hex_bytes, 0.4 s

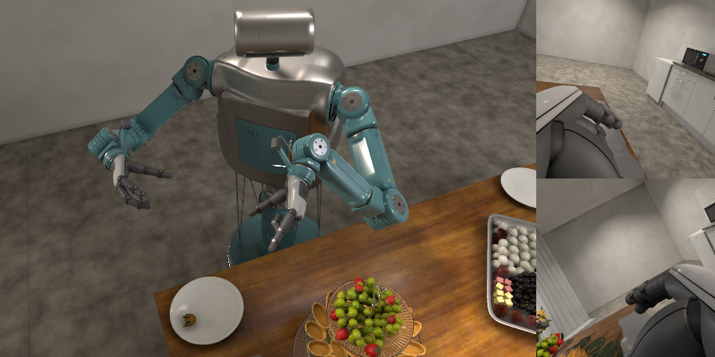R -267 730 709, 93 23 -28, -23 -21 -95, 96, tips 15 -12 123, 21 106 124, 4 106 125. L -12 728 581, -75 53 -39, -40 11 91, 72, tips 15 12 123, 16 -106 124, 6 -43 74. Camera 1077, 0 70 71, 100 0 0

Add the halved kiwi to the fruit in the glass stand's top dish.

67A79C85C8008008000008008008008008008008008008006A282D8DD80080080041A800800800800800800800800800
